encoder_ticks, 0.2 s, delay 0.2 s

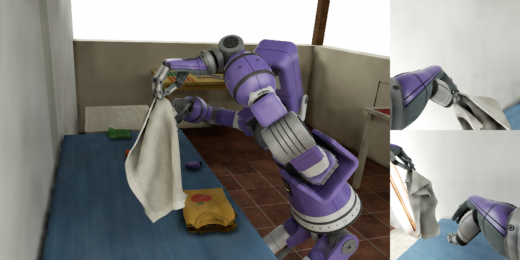R joints 83 74 -36 127 99 -37 49, 470 -115 1121, 0 83 -56, 95 17 26, 32, tips 15 23 124, 21 70 126, 4 70 125, -12 71 121. L joints 155 36 -70 101 65 -94 59, 539 108 1340, 50 0 -87, -87 0 -50, 0, tips 15 -44 123, 20 -57 126, 4 -53 124, -13 -49 122. Torso joints 375. Base. Camera 708 1014 1560, -27 -91 -32, -96 27 5
2991,2887,1636,3491,3177,1631,2606,32,15,23,124,21,70,126,4,70,125,-12,71,121,3811,2462,1253,3194,2783,979,2717,0,15,-44,123,20,-57,126,4,-53,124,-13,-49,122,375,0,0,2048

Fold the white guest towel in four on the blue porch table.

2988,2891,1638,3491,3183,1634,2601,32,15,23,124,21,71,125,4,70,125,-12,71,121,3813,2458,1252,3193,2783,976,2718,0,18,-67,112,20,-38,118,5,-47,121,-13,-50,122,375,-6,-65,2048
